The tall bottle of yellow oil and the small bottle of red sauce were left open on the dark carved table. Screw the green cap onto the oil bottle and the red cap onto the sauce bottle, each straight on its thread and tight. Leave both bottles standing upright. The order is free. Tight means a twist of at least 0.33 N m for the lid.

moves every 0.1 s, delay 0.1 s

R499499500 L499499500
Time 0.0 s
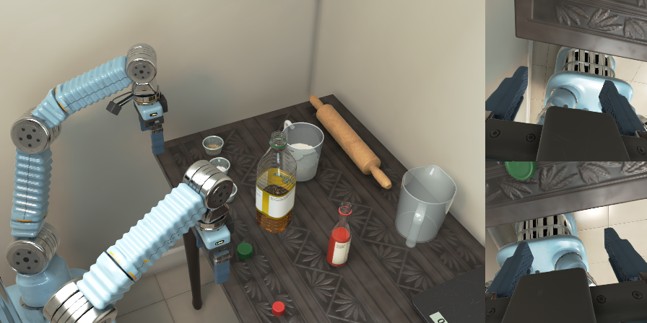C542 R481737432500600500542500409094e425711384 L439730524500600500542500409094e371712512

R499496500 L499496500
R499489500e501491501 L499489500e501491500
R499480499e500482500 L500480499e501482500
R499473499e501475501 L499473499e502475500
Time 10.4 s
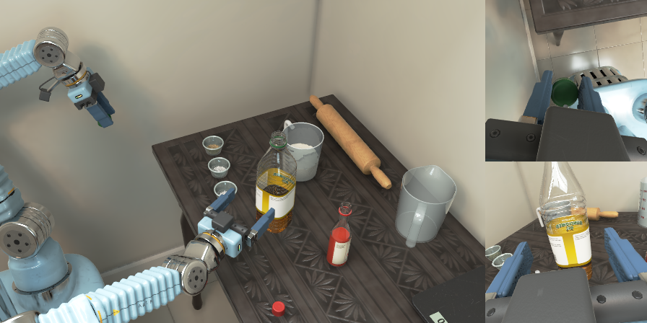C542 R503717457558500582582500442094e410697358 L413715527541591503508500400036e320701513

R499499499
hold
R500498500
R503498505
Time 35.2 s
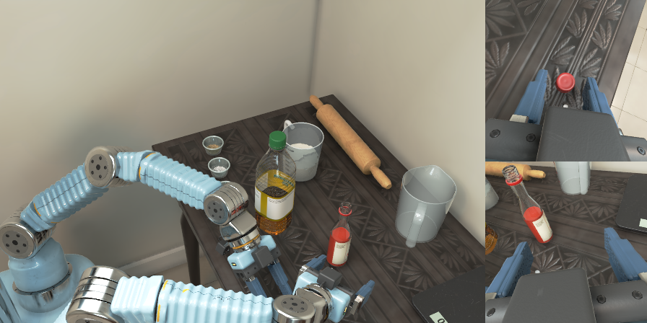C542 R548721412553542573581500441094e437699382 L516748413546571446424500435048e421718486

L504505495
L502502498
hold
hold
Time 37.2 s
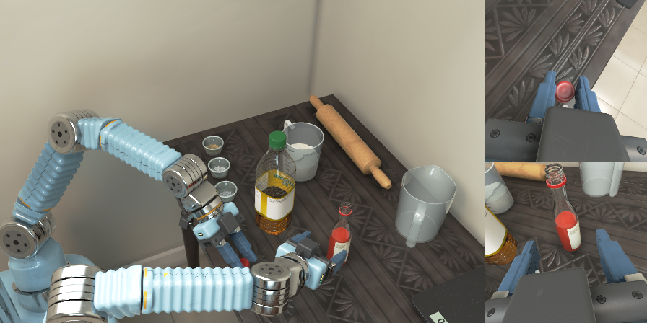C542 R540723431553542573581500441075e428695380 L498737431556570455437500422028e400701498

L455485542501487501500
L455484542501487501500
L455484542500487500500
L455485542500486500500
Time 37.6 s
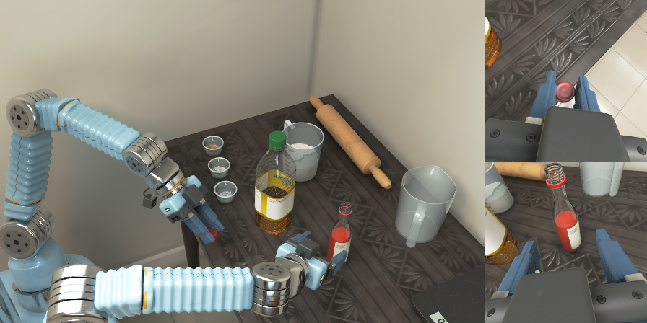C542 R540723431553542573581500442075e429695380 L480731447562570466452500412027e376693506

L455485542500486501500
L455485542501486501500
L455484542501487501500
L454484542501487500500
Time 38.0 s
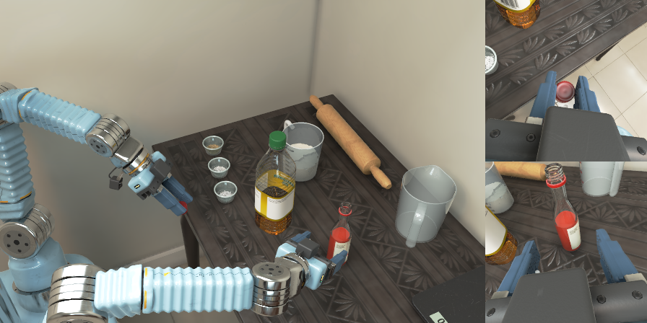C542 R540723431553542573581500442075e429695380 L463726464568570478469500405026e354692509

L454484542500487500500
L454485543500486500500
L455484543500486501500
L455484542500486501500
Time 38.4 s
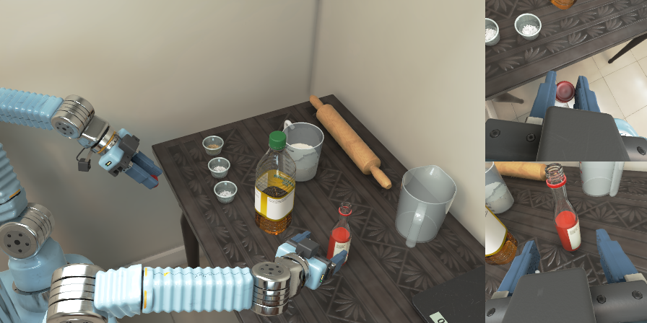C542 R540723431553542573581500442075e429695380 L446721480571570490486500401026e332695510

L456484541501487501500
L459486538501488501500
L468489530501490501500
L477491521500493500500
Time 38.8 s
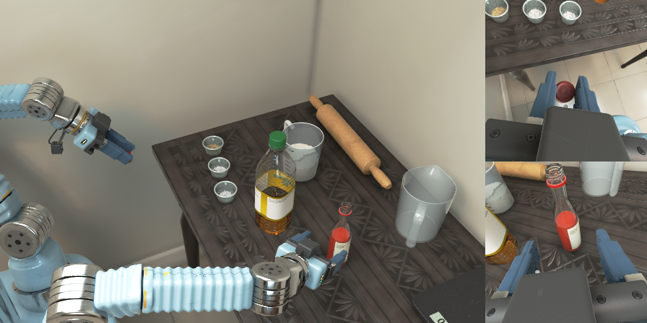C542 R540723431553542573581500442075e429695380 L429716495571570502503500400026e316702508

L488494511
hold
hold
R499498500
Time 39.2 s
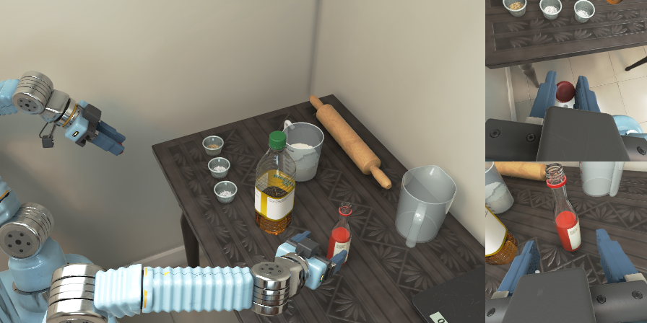C542 R540723431553542573581500441075e429695381 L425714499571570505508500400026e311704507

hold
hold
hold
hold
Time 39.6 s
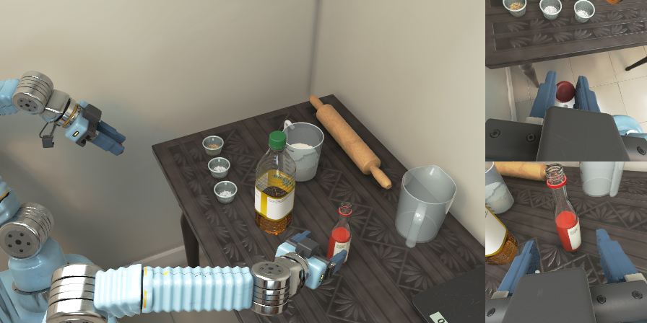C542 R540723431553542573581500441075e429695380 L425714499571570505508500400026e311704507

hold
R499499499 L499499499
hold
L499499499
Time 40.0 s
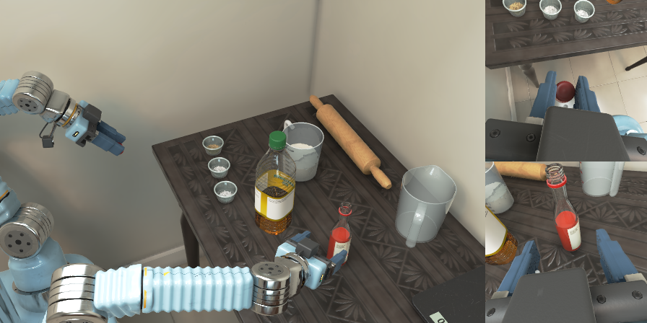C542 R540723431553542573581500441075e429695380 L425714499571570505508500400026e311704507

hold
hold
R503502505
R507506511e508501514
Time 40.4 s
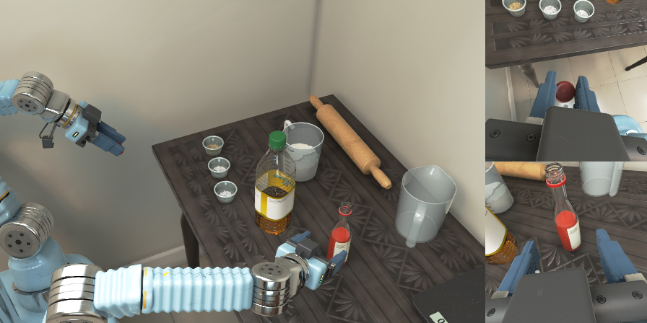C542 R540723431553542573581500441075e429695380 L425714499571570505508500400026e311704507

R514512520
R518517528
R522521531
R522521532
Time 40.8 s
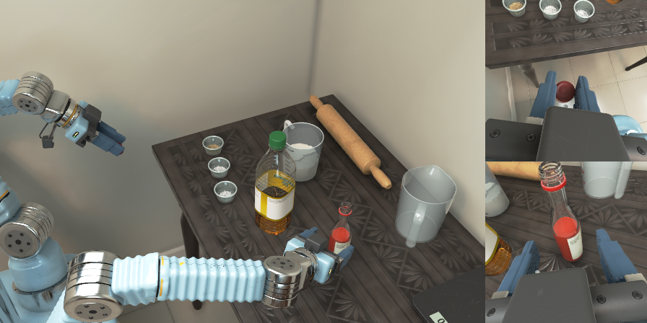C542 R546729439553543573581500442075e434696388 L425714499571570505508500400026e311704507

R520517528
R516514523
R511510515
R506505509
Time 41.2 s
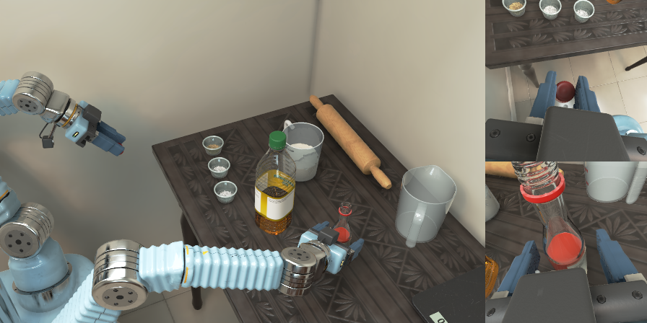C542 R553736449553543573581500442075e443701397 L425714499571570505508500400026e311704507

R502501504
hold
R499498500
hold
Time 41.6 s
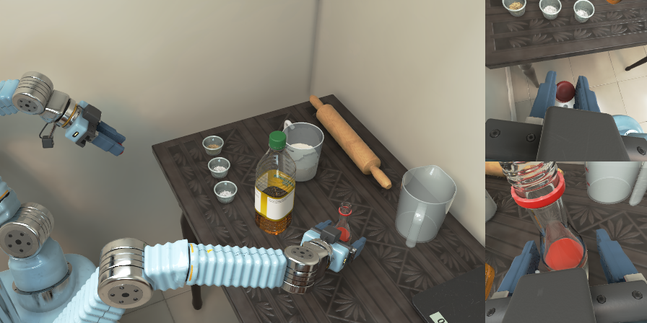C542 R555737451553542573581500441075e445702399 L425714499571570505508500400026e311704507

hold
R499498500500500500460
R499498500500500500460
R499498499500500500460
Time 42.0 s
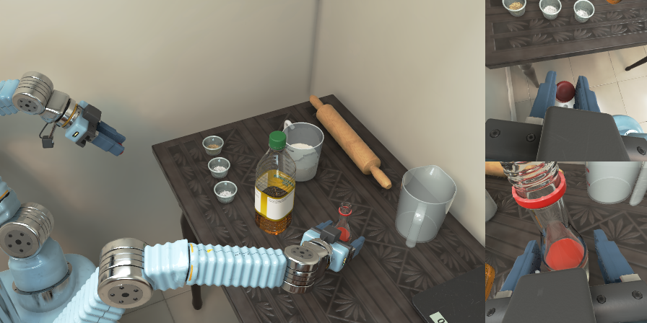C542 R555737451553542573581500441070e445702399 L425714499571570505508500400026e311704507

R499499499500500500460
R499499499500500500490
R499499499500500500490
R498496499500500500490
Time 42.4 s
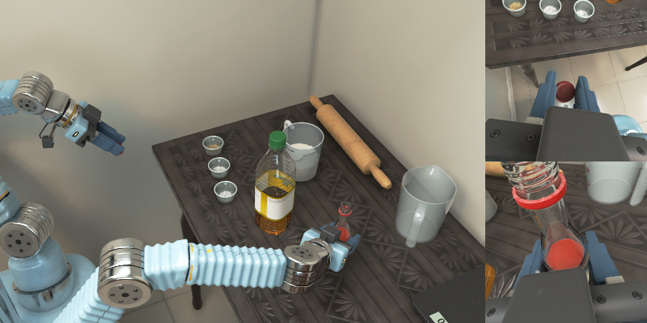C542 R554737451553542573581500441050e444702399 L425714499571570505508500400026e311704507

R496492498
R489485497
R479479495500498500500
R466478493500495500500
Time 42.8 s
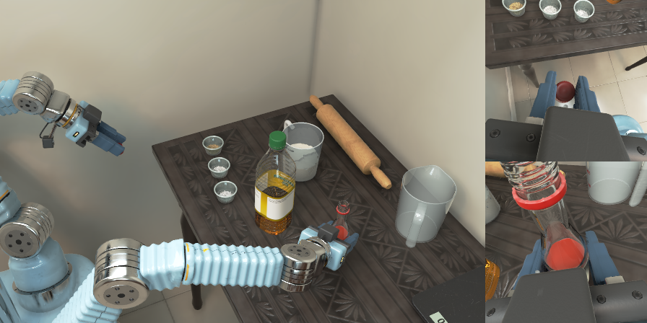C542 R552734450553542573581500442050e443701398 L425714499571571505508500400026e311704507

R455484490500491500500
R445490489500488500500
R439495488500486500500
R437497488500485500500
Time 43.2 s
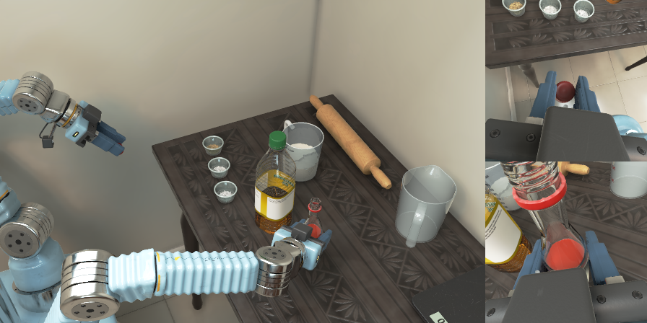C542 R534729447544542579587500451050e432695388 L425714499571571505507500400026e311704507

R436498488500485500500
R436498493500485500500
R436497500500485500500
R437497510500485500500
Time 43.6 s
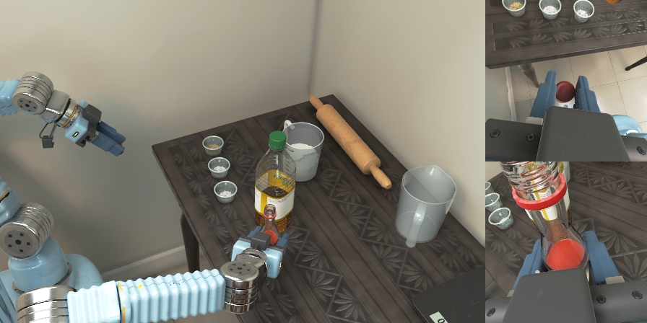C542 R510729443528542586595500469050e419694370 L425714499571571505507500400026e311704507

R439498518500485500500
R439498524500485501500
R439498525500485501500
R440498525500485500500
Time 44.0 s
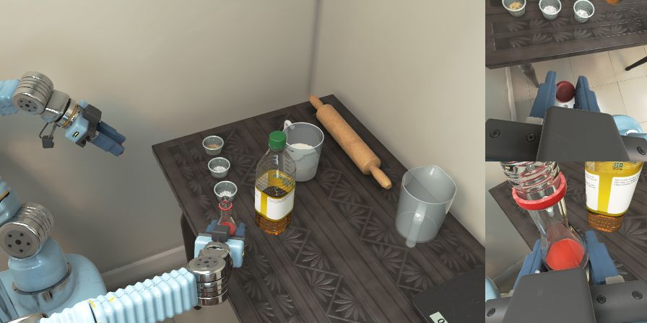C542 R486729450511542590599500488050e412697358 L425714499571571505508500400026e311704507

R440499526500485500500
R442504528500485500500e499504493
R447512529500485500500e504501499
R451521530500485500500
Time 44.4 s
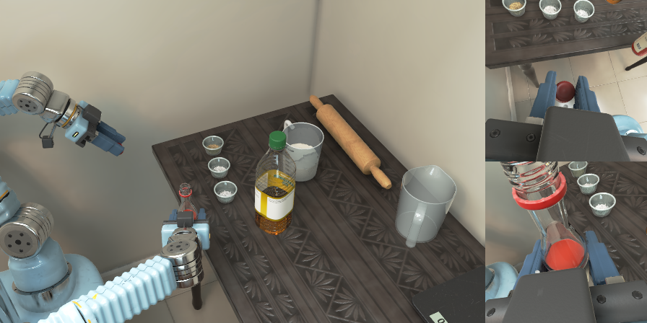C542 R464730461494542591600500507050e409699354 L425714499571570505508500400026e311704507

R455529531500485500500
R458533532500486500500 L500499499
R460535533500486500500 L501499498
R463534530499487500500 L506500491
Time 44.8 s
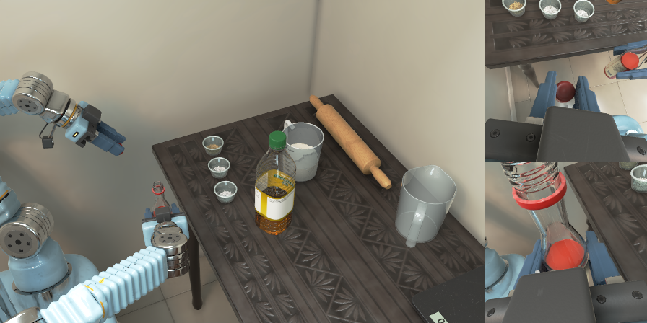C542 R447742473476542588596500526050e413697359 L425714499571570505508500400026e311704507

R467530526499488500500 L512500481
R475522519500491500500 L519502469
R485513512500494500500 L525503460500500500500
R494505505 L525505460
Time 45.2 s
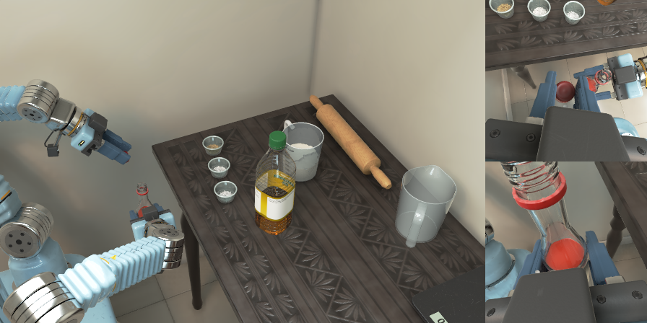C542 R436753483464542583592500540050e417693373 L431715491571571506508500400026e315701506

L521507467
R499498500 L514507477
L508505487
R499498500 L503502494
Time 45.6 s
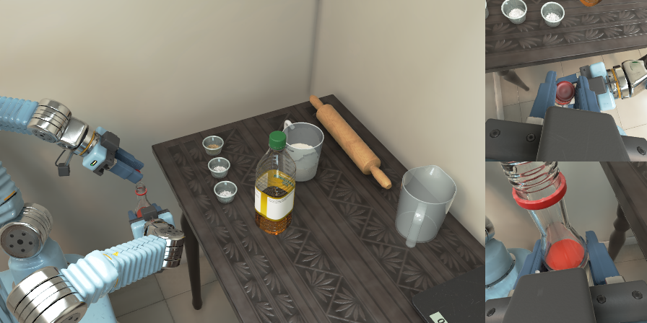C542 R435754483463543582591500541050e417693376 L439718479570571506508500400026e325696505

L500500498
hold
hold
hold
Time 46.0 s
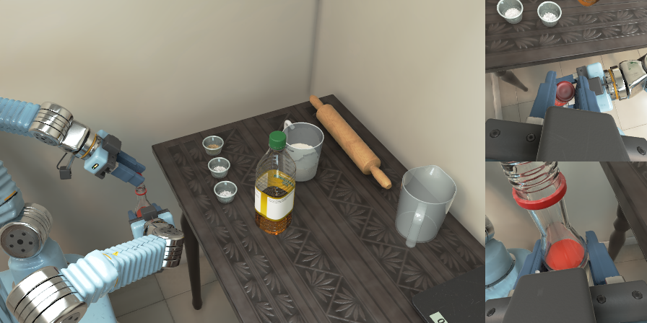C542 R435754484463543582591500541050e417692376 L439719478571571505508500400026e326696506

L500500499
L501501499
L502503498
L501504499
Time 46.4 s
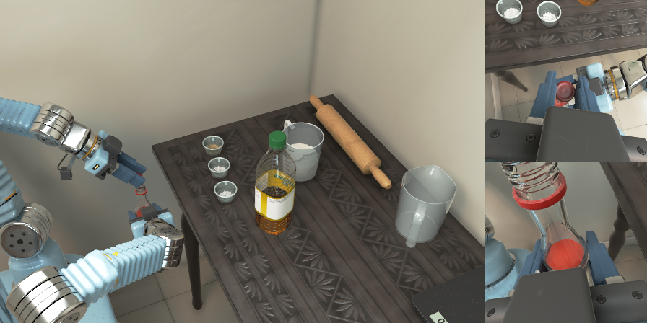C542 R435754484463543582591500541050e417692376 L439719478571571505508500400026e327696506

L500505499
L499505500
L499504499
L499504500
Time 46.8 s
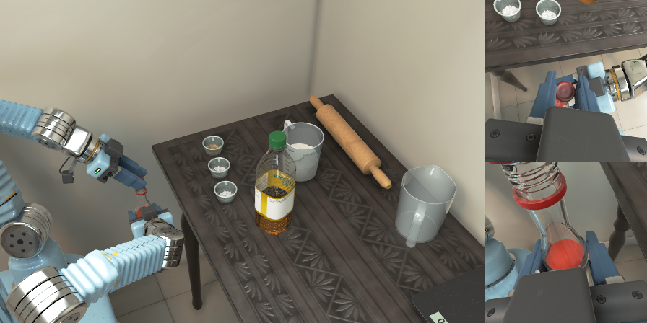C542 R435754484463543582591500541050e417692376 L440722478571571506508500400026e327696505

L499498500
L499498500
hold
hold
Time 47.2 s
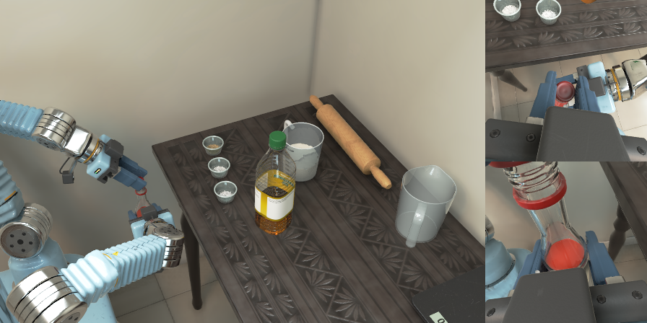C542 R435754484463543582591500541050e417692376 L440722478571571505508500400026e326696505

hold
hold
hold
L499497499
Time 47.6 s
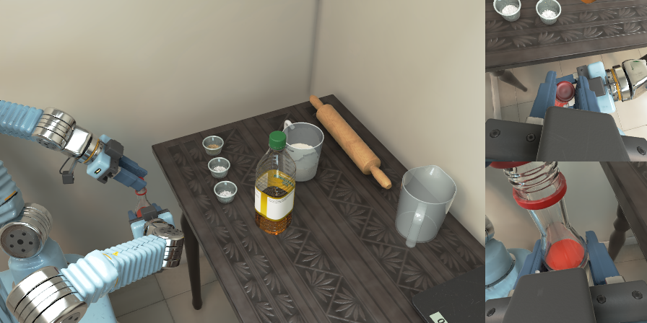C542 R435754484463543582591500541050e417692376 L440722478571571506508500400026e326696505

L499496499
L499495499
L500496500
L500499500
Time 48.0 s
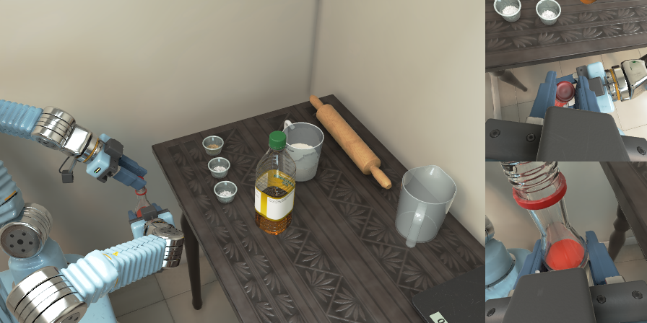C542 R435754484463543582591500541050e417692376 L440721478571571506508500400026e327696505

L499502500
L499504500
L499504500
L499505499
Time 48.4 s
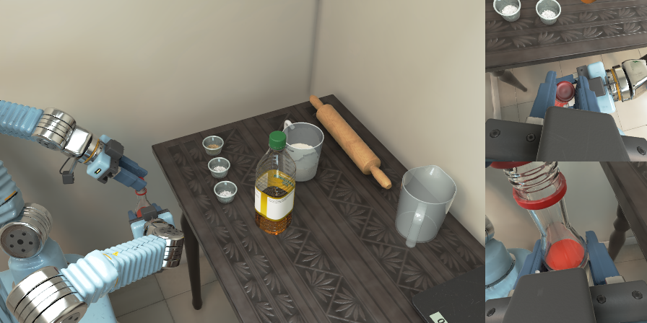C542 R435754483463543582591500541050e417692376 L440722478571570505508500400026e326696505

L499498499
hold
hold
hold
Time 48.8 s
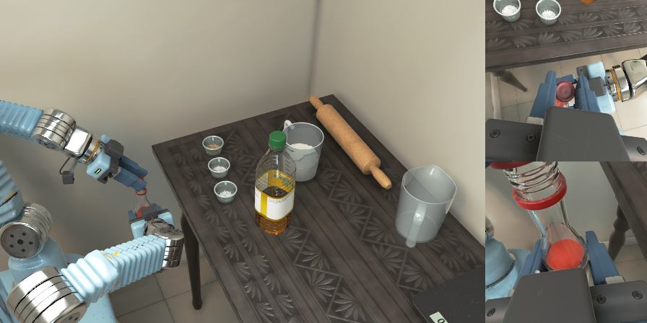C542 R435754484463542582591500541050e417692376 L440722478571571506508500400026e326696505

hold
hold
L499498500
L499496500
